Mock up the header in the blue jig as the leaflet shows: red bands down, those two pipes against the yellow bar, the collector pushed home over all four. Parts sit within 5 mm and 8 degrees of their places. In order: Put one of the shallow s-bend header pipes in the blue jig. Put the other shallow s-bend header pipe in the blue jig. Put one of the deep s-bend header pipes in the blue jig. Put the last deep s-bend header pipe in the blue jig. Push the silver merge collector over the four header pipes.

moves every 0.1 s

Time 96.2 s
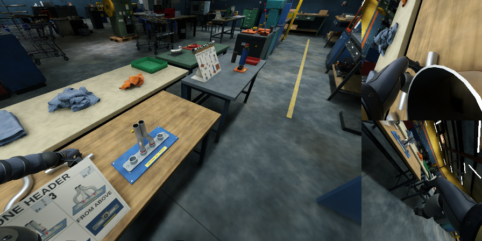C542 R659613254501584554427464558044t515517624i524577626m506576625r490541566l479539559e629522215 L355667352479598498512500401025t515475624i523434625m507434625r490460561l479460555e365565270 E510542

Li498520493r500500497l501499498
Ll501499498
L500497500r500499497l500499498
L500485500
L501470501
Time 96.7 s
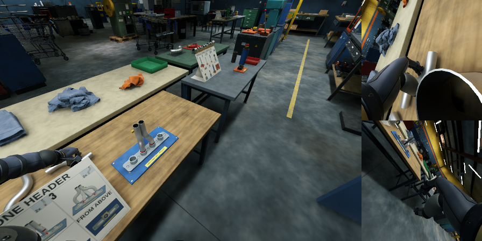C542 R659613254501585553427464558044t515517624i524576626m506576625r490541566l479539559e629522215 L355663352480598498512500401025t515475624i524435625m508434625r490459557l479459552e364564269 E510542

L507460507501501499500i497518493r499499499l500499498
L515458514502502497500
L524466524504502496500m497521490r500499499
L531478531505503494500
L535486535505504493500
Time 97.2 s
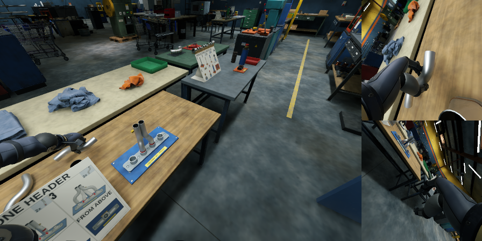C541 R659613254501584554427464558044t515517624i524577626m506576625r490541566l479539559e629522215 L367646364488599505508506400025t515475624i524435625m507434625r490458556l478458551e363559268 E510542

L535489535505504494500e506510519
L537489534506504494500
L537488535506504494500
L537491533504503494500
L537490534504503493500
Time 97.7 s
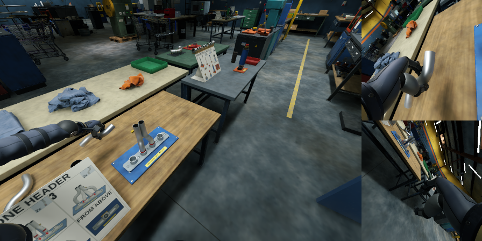C542 R659614254501584554427464558044t515517624i524576626m506576625r490541566l479539559e629522215 L388641383501599514502514401025t515475624i524435625m507434625r490458556l478458551e368566279 E510542

L537489534505504494500
L536488534505504494500
L536488533505503494500
L537487533505502494500e518507525
L537486533504502494500
